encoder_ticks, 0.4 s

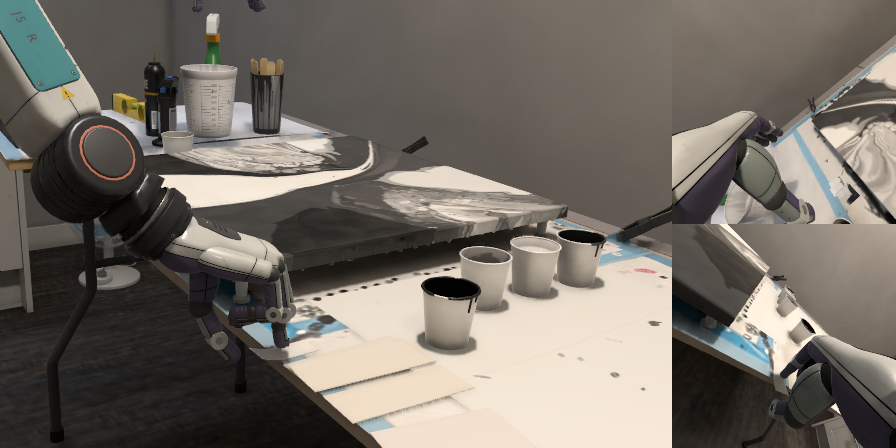R joints 22 94 -85 67 65 25 41, 290 -748 14, 17 -12 -98, 95 -25 20, 15, tips 15 24 122, 15 71 123, 6 37 87, -9 32 78, -18 32 70. L joints 81 9 -66 90 40 -98 66, 590 -71 278, 0 0 -100, -100 0 0, 93, tips 15 10 122, 21 -103 119, 4 -105 123, -13 -106 119, -28 -102 98. Torso joints 378. Camera -35 -1363 349, 53 79 -30, 84 -54 4
2297,3118,1086,2808,2787,2336,2520,15,15,24,122,15,71,123,6,37,87,-9,32,78,-18,32,70,2967,2155,1292,3067,2502,935,2797,93,15,10,122,21,-103,119,4,-105,123,-13,-106,119,-28,-102,98,378

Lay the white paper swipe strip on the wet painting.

2276,3069,1003,2790,3097,2571,2232,15,15,24,122,15,71,123,6,36,86,-9,32,78,-18,32,71,2967,2156,1292,3070,2501,934,2798,93,15,10,122,21,-103,119,4,-105,123,-13,-106,119,-28,-102,98,378
